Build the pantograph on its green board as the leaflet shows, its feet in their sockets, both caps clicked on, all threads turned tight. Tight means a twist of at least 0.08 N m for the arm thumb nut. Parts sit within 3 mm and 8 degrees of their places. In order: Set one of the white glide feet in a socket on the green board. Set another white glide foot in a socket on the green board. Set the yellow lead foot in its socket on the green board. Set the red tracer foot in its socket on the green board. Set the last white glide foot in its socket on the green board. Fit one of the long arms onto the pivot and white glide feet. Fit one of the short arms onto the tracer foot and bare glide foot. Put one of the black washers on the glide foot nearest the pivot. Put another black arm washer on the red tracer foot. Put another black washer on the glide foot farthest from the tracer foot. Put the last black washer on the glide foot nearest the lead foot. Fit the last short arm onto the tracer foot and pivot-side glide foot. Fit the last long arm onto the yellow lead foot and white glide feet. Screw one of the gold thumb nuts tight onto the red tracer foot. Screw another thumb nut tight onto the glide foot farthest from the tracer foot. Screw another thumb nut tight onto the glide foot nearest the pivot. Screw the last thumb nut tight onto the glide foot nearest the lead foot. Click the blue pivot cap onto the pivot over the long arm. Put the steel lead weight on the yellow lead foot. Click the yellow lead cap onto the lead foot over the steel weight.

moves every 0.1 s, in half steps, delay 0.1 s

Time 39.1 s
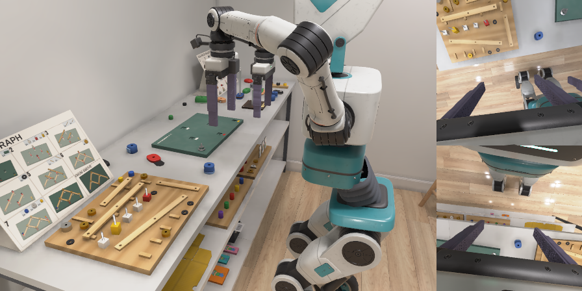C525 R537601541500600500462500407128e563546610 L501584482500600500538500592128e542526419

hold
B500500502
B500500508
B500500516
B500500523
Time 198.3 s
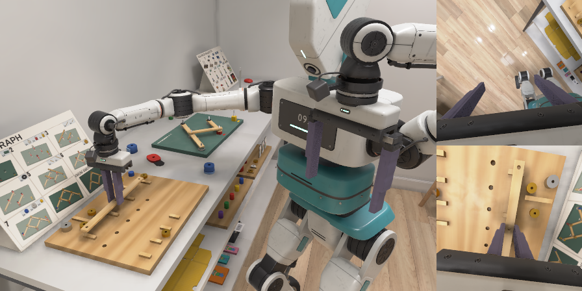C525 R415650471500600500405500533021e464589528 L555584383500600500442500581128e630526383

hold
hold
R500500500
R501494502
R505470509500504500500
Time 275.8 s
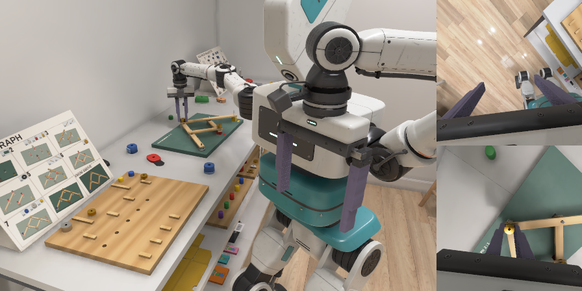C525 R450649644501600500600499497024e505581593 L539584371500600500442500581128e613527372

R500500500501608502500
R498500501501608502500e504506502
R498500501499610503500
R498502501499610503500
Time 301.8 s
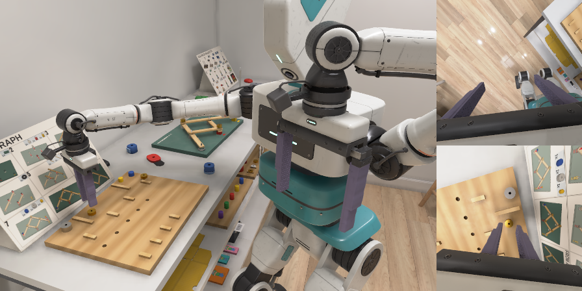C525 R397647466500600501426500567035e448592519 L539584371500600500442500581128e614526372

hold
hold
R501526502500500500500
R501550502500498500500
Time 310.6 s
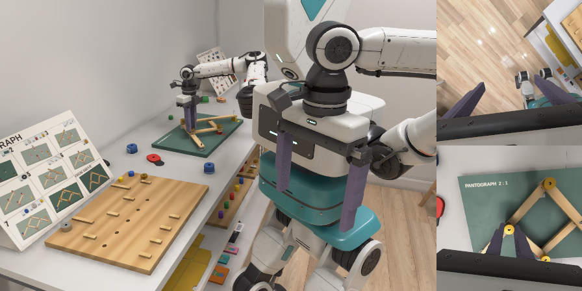C525 R464649612500600500567500574025e535568593 L539584371500600500442500581128e614526372

R500502500500608500500e496488498
R500504500500608500500
R500504500500606500500
R500504500500606500500e494484497
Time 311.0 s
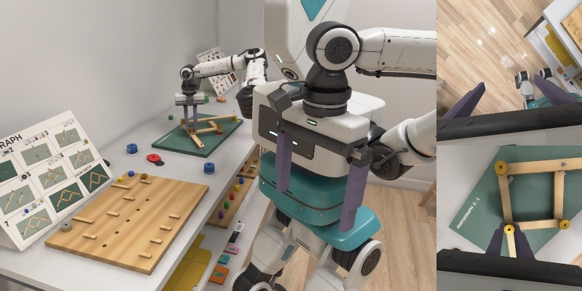C525 R464649612500600500600500502025e535565592 L539584371500600500442500581128e614526372

R500504500500608500500
R500504500500608500500
R500504500500606500500e490480494
R500504500500606500500
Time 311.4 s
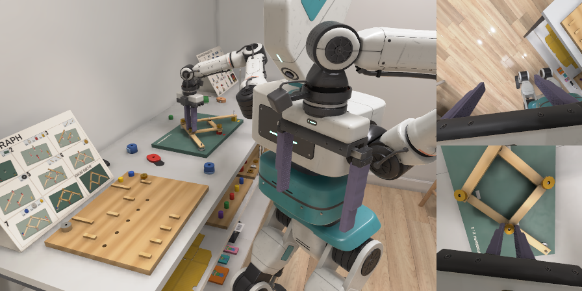C525 R464649612500600500570500428025e533560591 L539584371500600500442500581128e614526372

R500504500500600500500e491486496
R500504500499562498500
R500504500499522498500
hold
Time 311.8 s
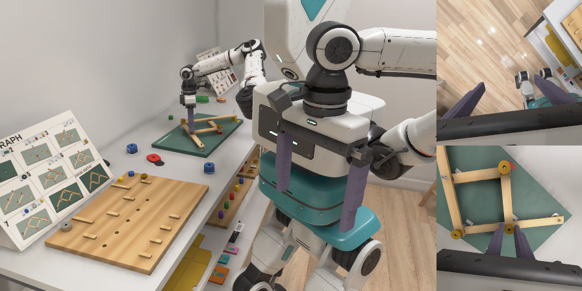C525 R464649612500600500510500401025e532557590 L539584371500600500442500581128e614526372

hold
R500500500500500500500
hold
hold
hold
R500500500500500500510
R500500500500500500507
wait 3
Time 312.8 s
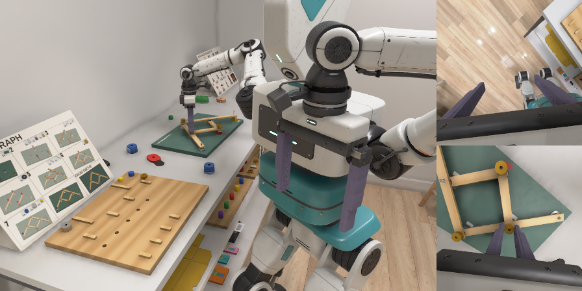C525 R464649612500600500508500400025e532557590 L539584371500600500442500581128e614526372

hold
R500500500500496500500
R500502500500460500500
R500504500500414500500
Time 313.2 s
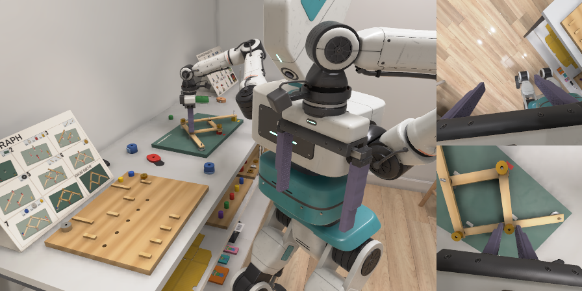C525 R464649612500600500513500401032e532557590 L539584371500600500442500581128e614526372

R500502500500390500500e509526508
R500500500500386500500
R500500500500386500500e508524507
R500500500500384500500
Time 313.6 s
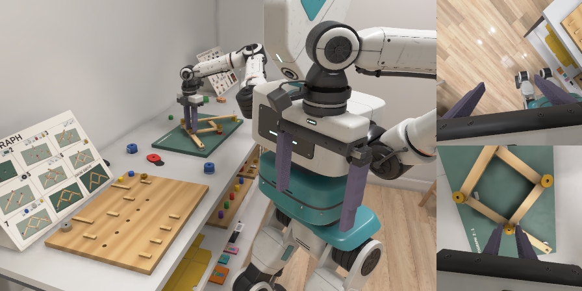C525 R464649612500600500581500441032e534561592 L539584371500600500442500581128e614526372

R500500500500384500500e507522505
R500500500500386500500
R500502500500386500500
R500502500500386500500e505520504
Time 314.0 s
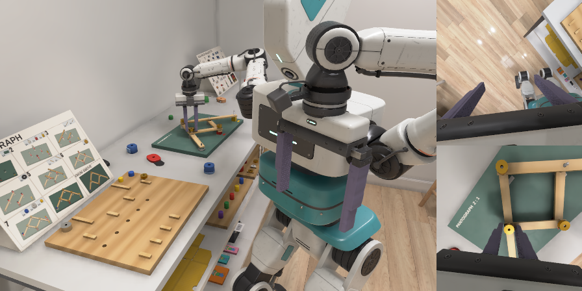C525 R464649612500600500597500524032e535566593 L539584371500600500442500581128e614526372

R500500500500384500500
R500500500500384500500
R500500500500386500500e504516502
R500500500500386500500
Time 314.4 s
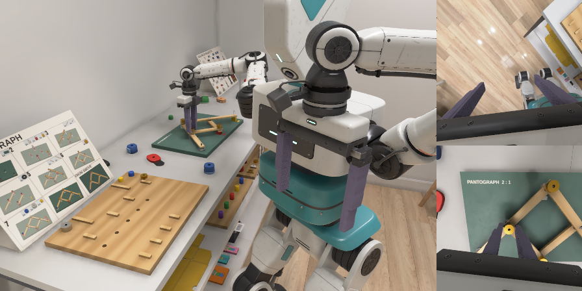C525 R464649612500600500543500590032e536569593 L539584371500600500442500581128e614526372

R500500500500386500500e504518502
R500500500500386500500
R500500500500384500500
R500500500500384500500e501512502
